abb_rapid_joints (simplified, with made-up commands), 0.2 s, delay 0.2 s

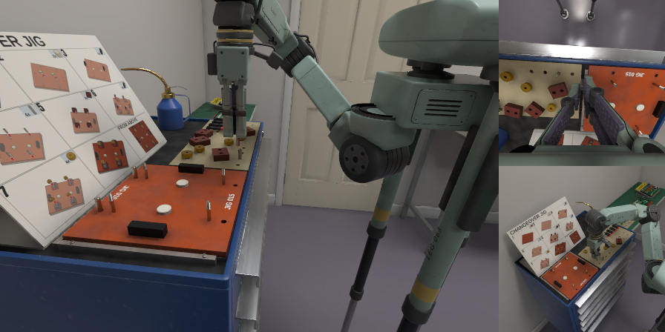R joints 56 120 -53 114 -46 106 -109, 530 84 106, 0 -1 -100, -6 100 -1, 6. Torso joints 574. Base. Camera 448 582 260, 9 -90 -43, -99 -11 3
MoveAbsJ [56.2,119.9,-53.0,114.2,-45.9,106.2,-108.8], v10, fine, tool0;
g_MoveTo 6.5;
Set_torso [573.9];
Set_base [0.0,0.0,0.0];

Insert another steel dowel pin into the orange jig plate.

MoveAbsJ [34.2,119.9,-57.7,108.3,-49.7,106.3,-96.8], v500, fine, tool0;
g_MoveTo 0.0;
Set_base [-0.2,-0.2,0.0];
